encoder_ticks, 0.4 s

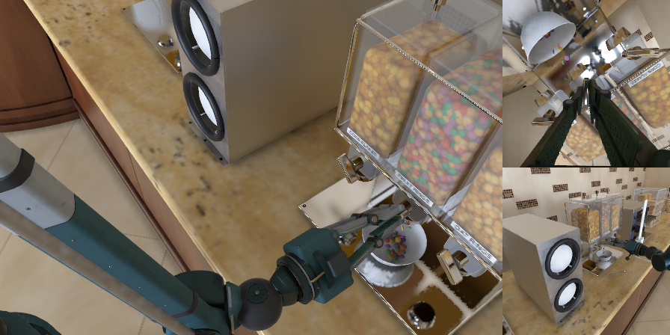R joints 28 21 161 87 28 -48, 766 -233 197, 100 -1 -3, 2 77 64, 14. Torso joints 81. Camera 285 -474 954, 35 51 -79, 82 -57 0
2368,2287,3880,3035,2364,1506,14,81

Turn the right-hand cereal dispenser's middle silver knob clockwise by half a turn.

2363,2287,3883,3038,2356,1979,0,81
